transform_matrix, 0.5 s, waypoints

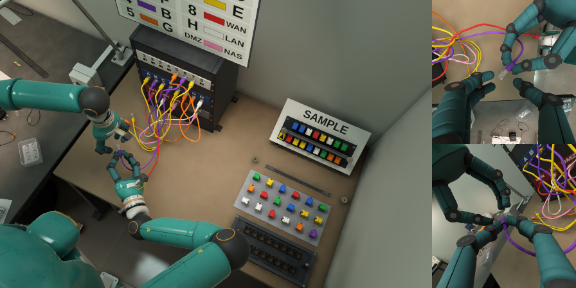R 430 38 161, 66 75 -3, 56 -51 -66, 13, tips 0 -9 145, 12 9 144, -12 33 147. L 452 64 187, -1 1 -100, -100 9 1, 31, tips 0 24 145, 12 -24 146, -12 -22 147. Base. Camera 160 -395 1171, 40 17 -90, 46 -89 3
right matrix: 0.511 0.555 0.656 0.430 -0.417 -0.508 0.754 0.038 0.752 -0.659 -0.028 0.161; gripper: 0.013; thumb: 0.000 -0.009 0.145; index: 0.012 0.009 0.144; middle: -0.012 0.033 0.147
left matrix: -0.090 -0.996 -0.014 0.452 -0.996 0.090 0.012 0.064 -0.011 0.015 -1.000 0.187; gripper: 0.031; thumb: 0.000 0.024 0.145; index: 0.012 -0.024 0.146; middle: -0.012 -0.022 0.147
base: 0.000 0.000 0.000

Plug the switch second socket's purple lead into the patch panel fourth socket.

right matrix: 0.584 0.422 0.693 0.441 -0.516 -0.466 0.719 0.030 0.626 -0.778 -0.054 0.184; gripper: 0.000; thumb: 0.000 0.006 0.138; index: 0.012 -0.012 0.133
left matrix: 0.006 -1.000 -0.011 0.453 -1.000 -0.006 0.011 0.147 -0.011 0.011 -1.000 0.187; middle: -0.012 -0.023 0.147
